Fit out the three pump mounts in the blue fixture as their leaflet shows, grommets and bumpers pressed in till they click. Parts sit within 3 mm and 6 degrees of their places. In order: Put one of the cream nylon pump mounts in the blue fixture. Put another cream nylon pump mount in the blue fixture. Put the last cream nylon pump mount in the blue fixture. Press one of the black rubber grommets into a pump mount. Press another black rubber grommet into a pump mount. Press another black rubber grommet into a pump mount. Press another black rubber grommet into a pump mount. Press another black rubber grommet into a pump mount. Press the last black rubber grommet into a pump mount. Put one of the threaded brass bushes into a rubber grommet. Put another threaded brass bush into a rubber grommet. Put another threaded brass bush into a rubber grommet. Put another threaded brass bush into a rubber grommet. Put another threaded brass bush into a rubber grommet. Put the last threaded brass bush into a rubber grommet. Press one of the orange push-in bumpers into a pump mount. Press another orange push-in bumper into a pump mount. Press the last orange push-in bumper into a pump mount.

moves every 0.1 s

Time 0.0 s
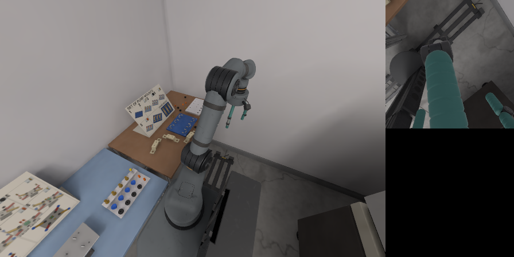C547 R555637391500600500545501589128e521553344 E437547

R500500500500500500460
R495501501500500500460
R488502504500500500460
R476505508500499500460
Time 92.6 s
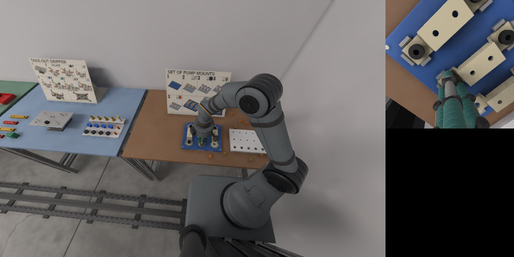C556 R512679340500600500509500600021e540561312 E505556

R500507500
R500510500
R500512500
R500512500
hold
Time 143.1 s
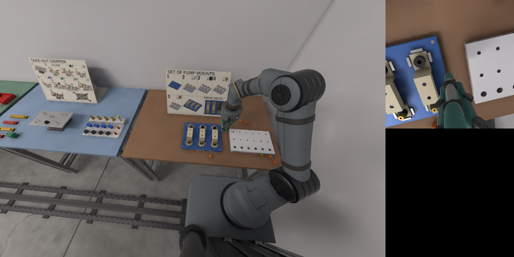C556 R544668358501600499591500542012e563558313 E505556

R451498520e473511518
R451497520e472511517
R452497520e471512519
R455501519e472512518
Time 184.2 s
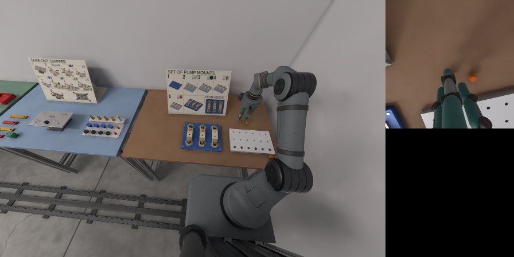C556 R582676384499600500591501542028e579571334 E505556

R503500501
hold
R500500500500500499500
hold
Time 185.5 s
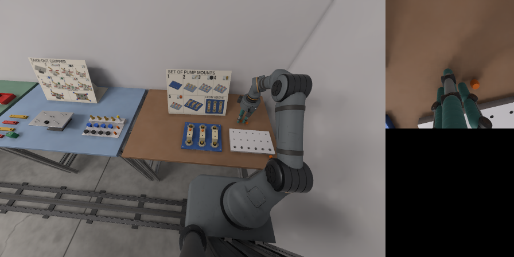C556 R582681384500600500591500542027e580574336 E505556

R500500500500500500473
hold
hold
hold
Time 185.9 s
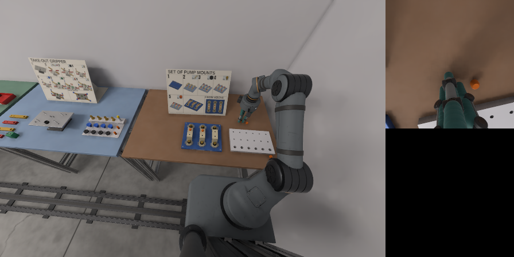C556 R582681384500600500591500542016e580574336 E505556

hold
hold
hold
hold
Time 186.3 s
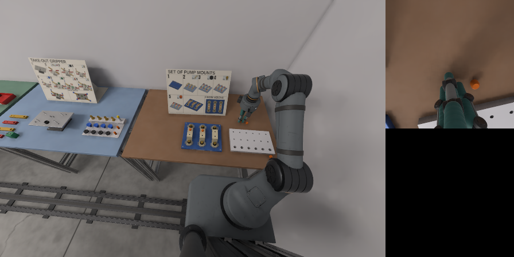C556 R582681384500600500591500542014e580574336 E505556

hold
hold
R500493500
R497484499
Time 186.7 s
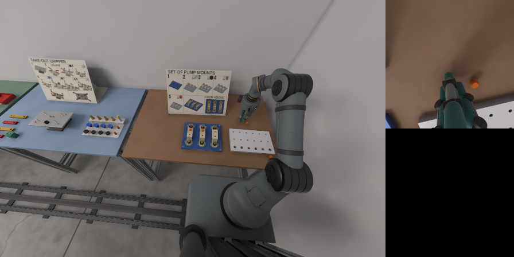C556 R582680384500600500591500542014e579573335 E505556

R486478492
R473477484
R461483478
R455490475
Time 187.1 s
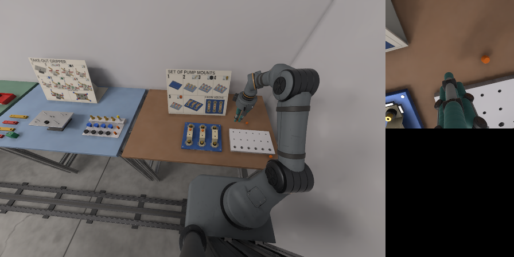C556 R570671377501600501591499542014e574565329 E505556

R453493474
R453494474e479490481
R453494473
R453494473
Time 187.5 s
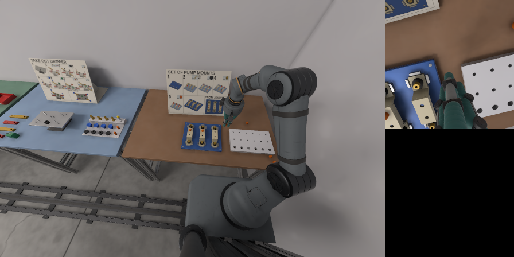C556 R552669367501600501591499542014e564561321 E505556

R454494475
R457495477
R471502483
R486508491
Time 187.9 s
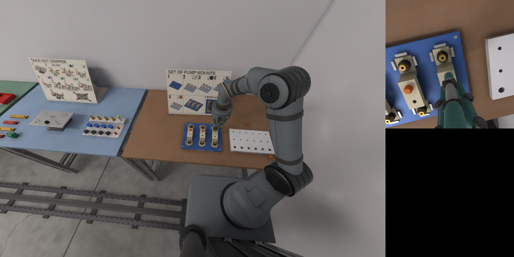C556 R535668358501600501591499542014e556558316 E505556

R496508498
R499503500
R500500500
hold
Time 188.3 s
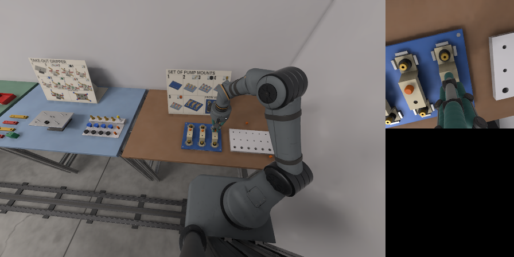C556 R534670357500600500591500542014e555558316 E505556

hold
R500502500
R500504500
R500505500
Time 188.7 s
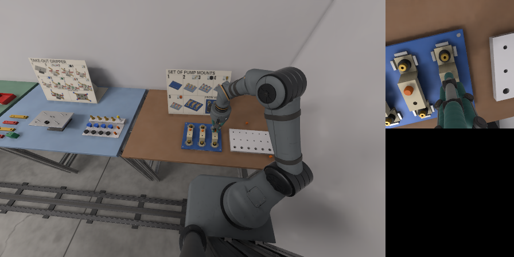C556 R534671357500600500591500542014e555559317 E505556

R500504500
R500502500
hold
R500500500
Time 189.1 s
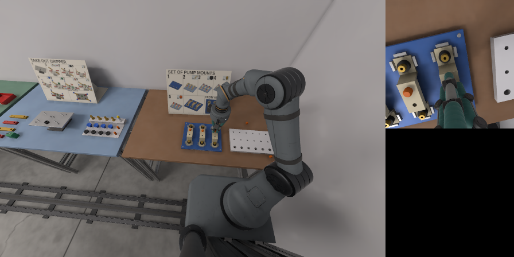C556 R534671357500600500591500542014e554559317 E505556

hold
R500501500
R500504500
R500507500
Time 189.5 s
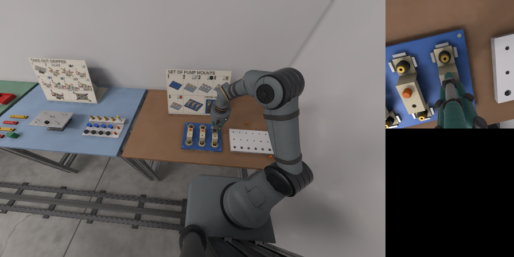C556 R534672357500600500591500542014e554560318 E505556

R500509500
R500512500
R500512500
R500511500
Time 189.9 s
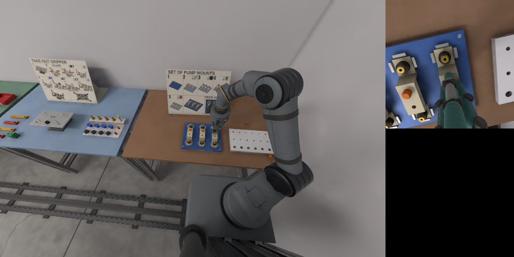C556 R534673358500600501591500542014e554560319 E505556

R500508500
R500504500
R500501500
R500498500
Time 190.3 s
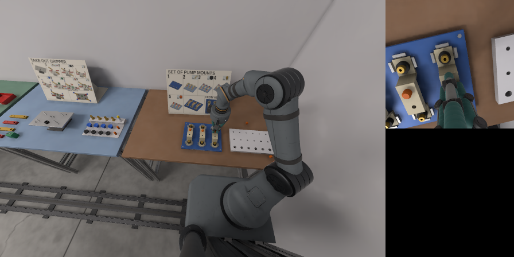C556 R534673357500600500591500542014e554560317 E505556

R500497500
hold
hold
hold
R500501500
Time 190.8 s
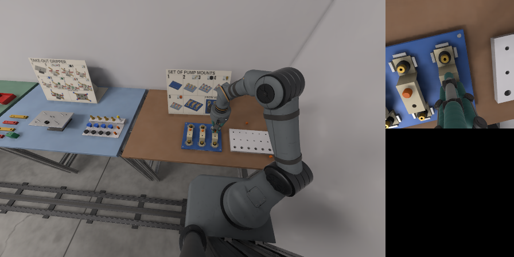C556 R534672357500600500591500542014e554559317 E505556

R500503500500500500510
R500503500500500500508
hold
hold
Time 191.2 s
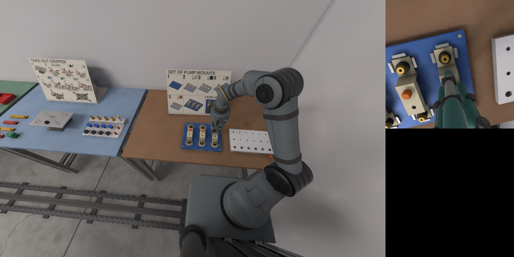C556 R534673357500600500591500542022e554560318 E505556

hold
hold
R500492500
R502485501500502500505
R513483505500507500500
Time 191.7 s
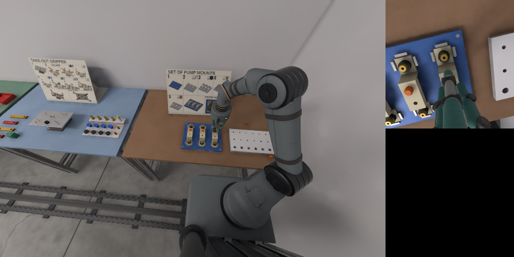C556 R534670357500600500591500541023e555558316 E505556

R526486510500513500500
R537495515500518500500
R544505517500522500500
R546510518500524500500
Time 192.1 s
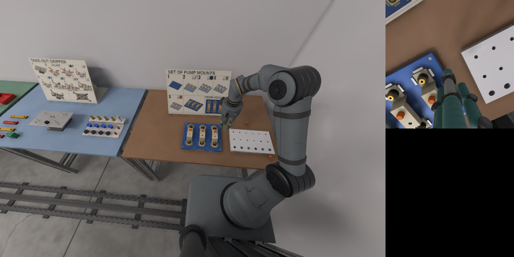C556 R551668364500600500599500512027e563558318 E505556

R546510518500524500500
R546509518500523500500
R546509518501523500500e524514511
R546509518501523499500e524516508
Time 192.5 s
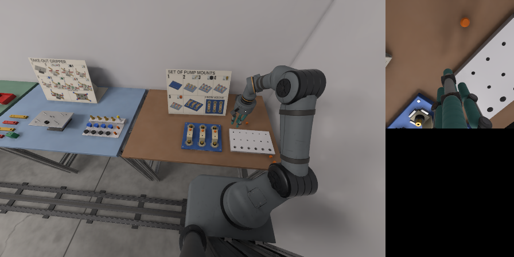C556 R571672371499600499597500477027e573563323 E505556

R546509518501523499500e523515511
R545509518501523500500
R541509517501521500500
R531506512501516499500
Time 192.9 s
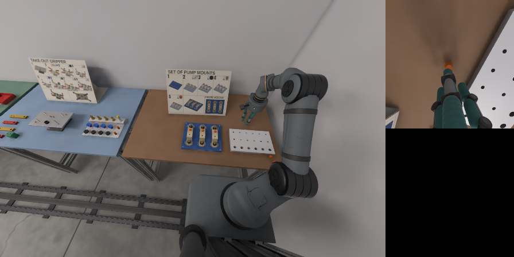C556 R589676378499600500585501447027e583569328 E505556

R520503507500510499500
R509501504
R502501502501501499500
hold
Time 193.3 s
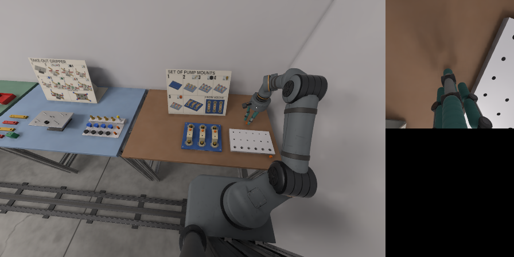C556 R593676380500600500582500442027e586571330 E505556

hold
R499505500
R499510500
R499513500
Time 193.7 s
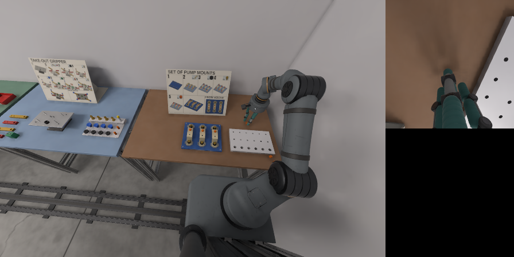C556 R592679380500600500582500442027e586572331 E505556

R500512500
R500507500
hold
hold
R500500500500500500473
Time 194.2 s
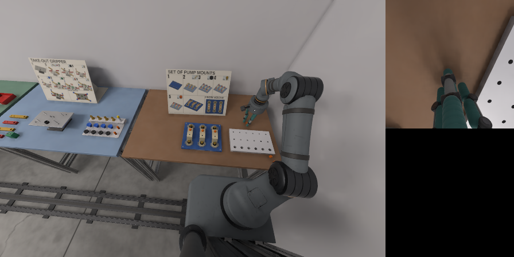C556 R592682380500600500582500442027e586574332 E505556

hold
hold
hold
hold
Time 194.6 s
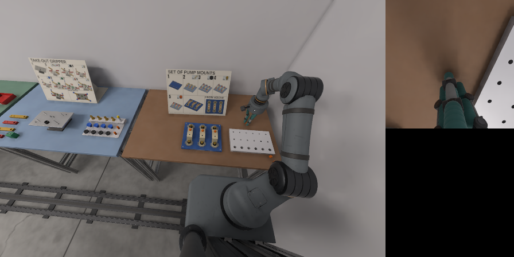C556 R592682380500600500582500442015e586574332 E505556

hold
hold
hold
hold
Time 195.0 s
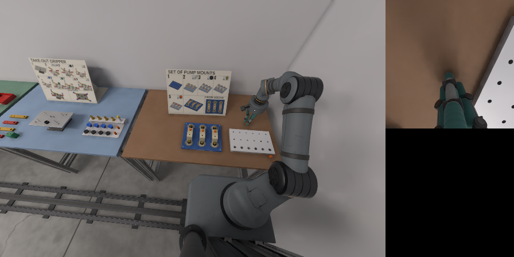C556 R592682380500600500582500442014e586574332 E505556

hold
R500492500
R497483499
R485476495
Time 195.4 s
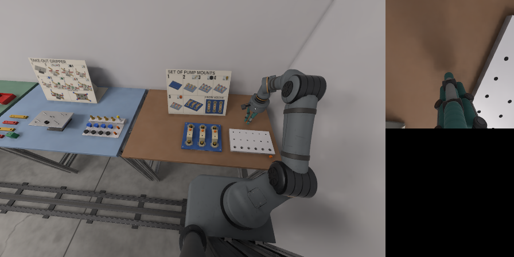C556 R591677380500600500582500442014e585572330 E505556

R470475491
R457482488
R450491486
R447496485
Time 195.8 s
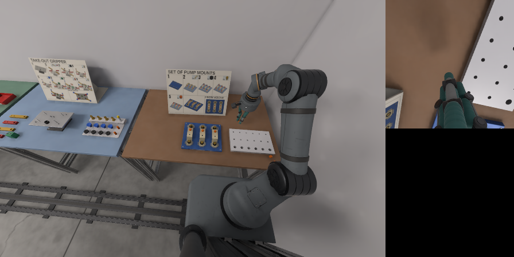C556 R576670375501600501582500442014e576564325 E505556

R447497485499500501500
R447497485e475495491
R447497485
R447497485
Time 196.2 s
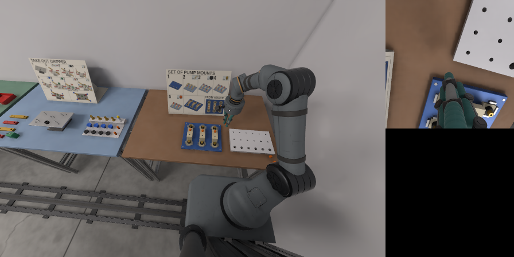C556 R550669368501600500582500442014e564561322 E505556

R447497485
R447496485
R447496485
R447497485
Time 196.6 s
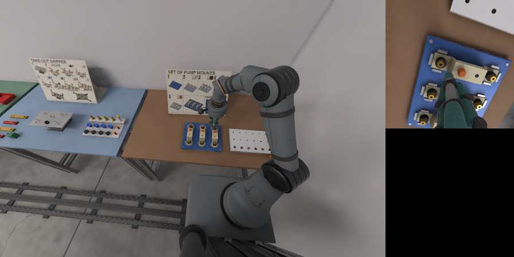C556 R530668363501600500582499442014e552560320 E505556

R447497485
R447496485
R447496485500500501500
R449498486e473506498
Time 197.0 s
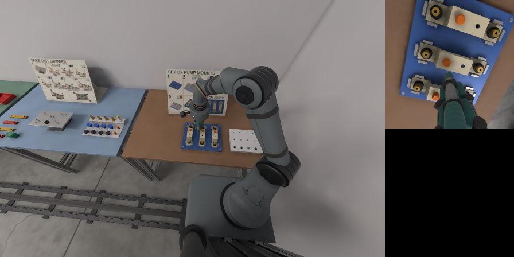C556 R504666355500600500582500442014e539560319 E505556

R453500487e473508497
R469507491
R486513496
R497511500
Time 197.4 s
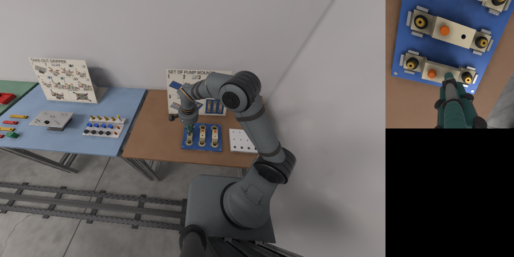C556 R493669352501600500582499442014e530563319 E505556

hold
hold
hold
R501502500
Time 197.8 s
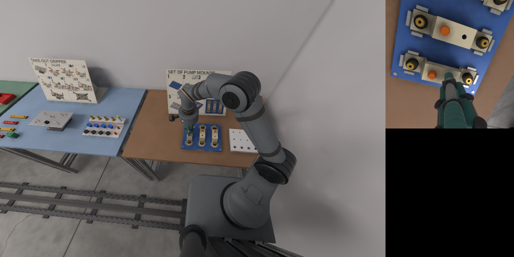C556 R493670352500600500582500442014e530564319 E505556

R502503500
R501504500
R500504500
hold
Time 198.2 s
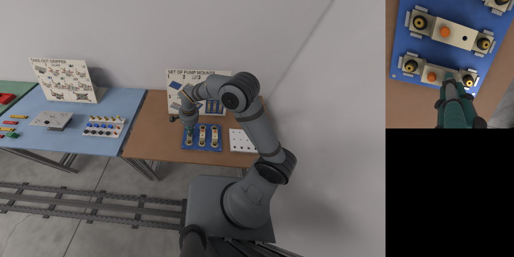C556 R493671352500600500582500442014e530564319 E505556

hold
R501500500
hold
R500501500
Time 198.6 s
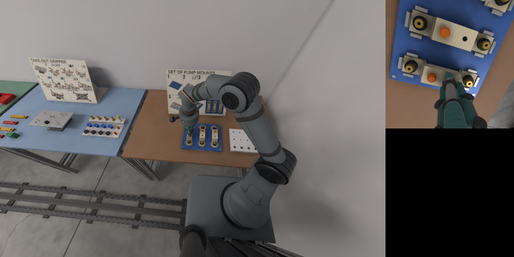C556 R494671352500600500582500442014e530564319 E505556

R500504500
R500507500
R500509500
R500511500
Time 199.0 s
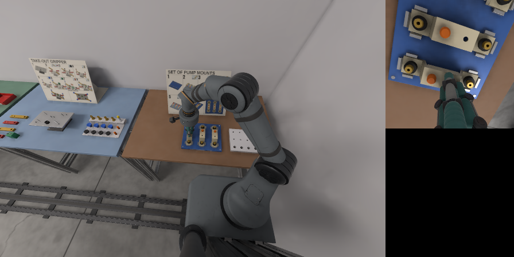C556 R493673353500600501582501442014e529565320 E505556

R500511500
hold
R500507500
R500504500
R500500500
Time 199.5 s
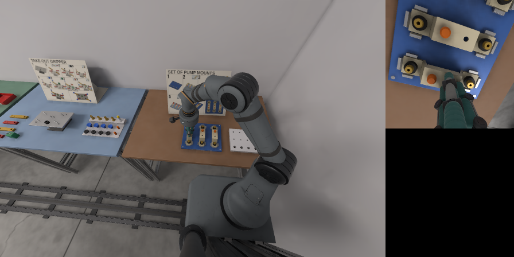C556 R493673353500600500582500442014e530565320 E505556

R500497500
R500496500
hold
hold
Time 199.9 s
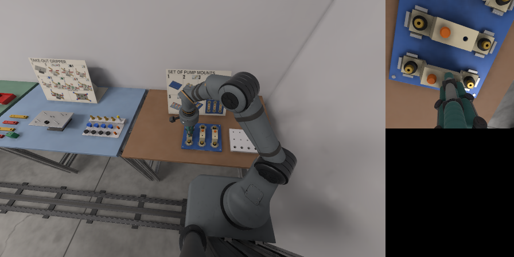C556 R494672352500600500582500442014e530565319 E505556

hold
R500501500
R500502500500500500510
R500502500500500500508
hold
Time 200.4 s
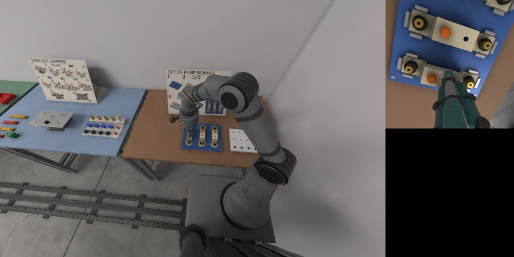C556 R494672353500600500582500442022e530565320 E505556

hold
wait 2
R500492500
R504486498500500500505
R519487493
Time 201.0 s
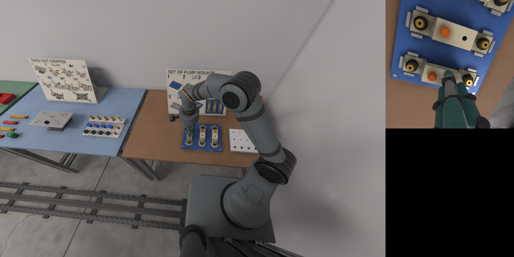C556 R494669352500600500582500442023e531563319 E505556

R536494488
R547499484
R551502482
R551504482
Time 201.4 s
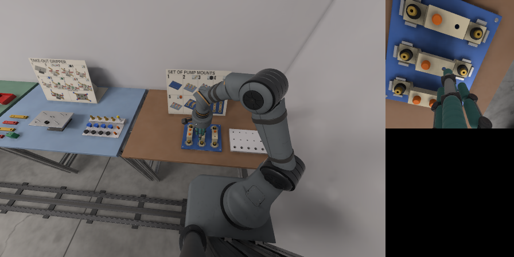C556 R512668346500600501582501442027e544557311 E505556

R550504483
R550504483
R551504483
R551504482
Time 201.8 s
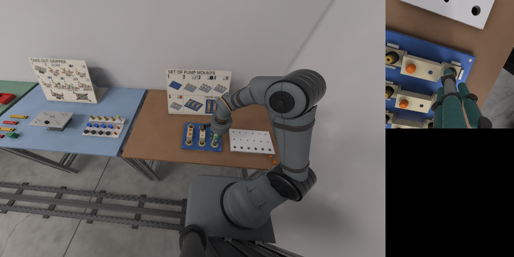C556 R534670338499600501582501442027e557553304 E505556

R551504483e528496481
R551503483
R551503482
R551504483
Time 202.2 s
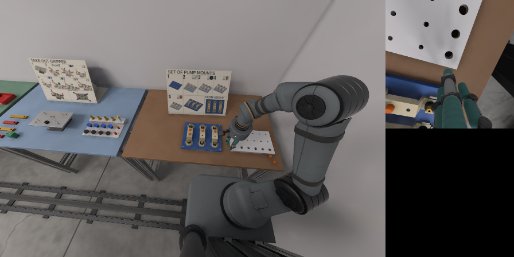C556 R556671331499600500582501442027e569551296 E505556

R551504483
R551504483
R551504483
R551504482
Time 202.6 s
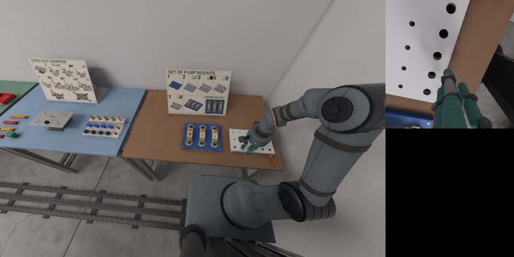C556 R578673323499600500582501442027e580550290 E505556

R551504482
R551503482
R551503483500500498500
R550504484
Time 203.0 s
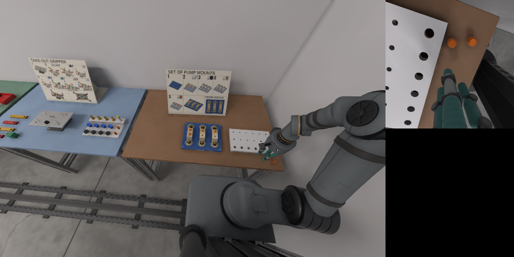C556 R599675315499600500582501442027e591551285 E505556

R547504485
R536503488
R523501493
R511500497
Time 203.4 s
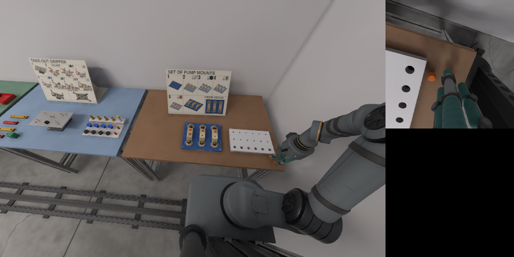C556 R614676310499600500582501442027e599552281 E505556

hold
hold
hold
R499506501
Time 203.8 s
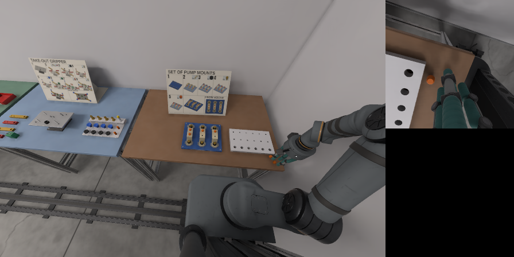C556 R616676310500600500582500442027e599552281 E505556

R499511501
R499514501
R500512500
R500507500
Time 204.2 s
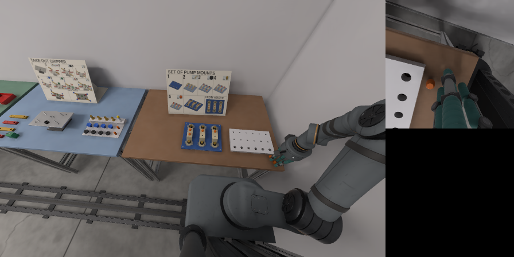C556 R615681310500600500582500442027e601555285 E505556

R500502500
hold
hold
R500500500500500500473
hold
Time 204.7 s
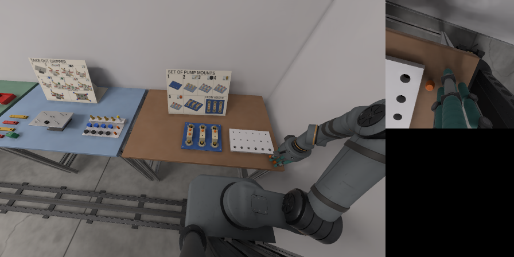C556 R615682310500600500582500442026e601555285 E505556

hold
hold
hold
hold
